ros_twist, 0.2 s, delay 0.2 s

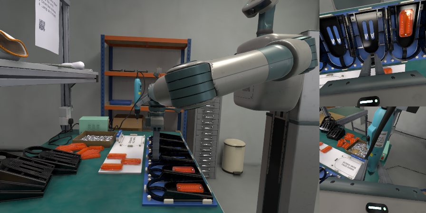R 622 -308 179, 76 28 -59, 34 -94 -1, 36. L 512 98 22, 0 1 -100, -1 100 1, 13. Base. Camera 531 885 328, -4 -99 -13, -100 3 4

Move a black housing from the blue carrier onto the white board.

right_twist: {linear: {x: 0.000, y: 0.000, z: 0.000}, angular: {x: 0.00, y: 0.00, z: 0.00}}
right_gripper: {position: 0.026}
left_twist: {linear: {x: 0.035, y: -0.049, z: 0.149}, angular: {x: 0.00, y: 0.01, z: 0.47}}
left_gripper: {position: 0.000}
cmd_vel: {linear: {x: 0.000, y: 0.000}, angular: {z: 0.00}}
